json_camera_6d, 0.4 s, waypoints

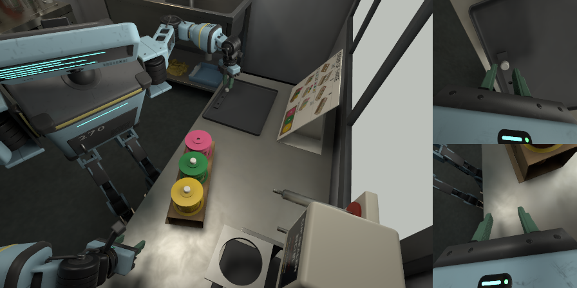R -244 281 640, 11 10 99, 97 20 -13, 55. L 58 -313 1173, -4 64 77, 62 62 -48, 34. Base. Camera 751, 3 -64 -77
{"right": {"position": [-0.244, 0.281, 0.640], "rotation": [0.214, -0.974, 0.069, 0.970, 0.204, -0.132], "gripper": 0.055}, "left": {"position": [0.058, -0.313, 1.173], "rotation": [0.787, -0.456, 0.416, 0.616, 0.623, -0.483], "gripper": 0.034}, "base": [0.000, 0.000, 0.000]}

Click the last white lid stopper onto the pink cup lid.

{"right": {"position": [-0.244, 0.281, 0.640], "rotation": [0.214, -0.974, 0.069, 0.970, 0.204, -0.132], "gripper": 0.055}, "left": {"position": [0.058, -0.296, 1.191], "rotation": [0.787, -0.457, 0.415, 0.616, 0.623, -0.482], "gripper": 0.034}, "base": [0.000, 0.000, 0.000]}
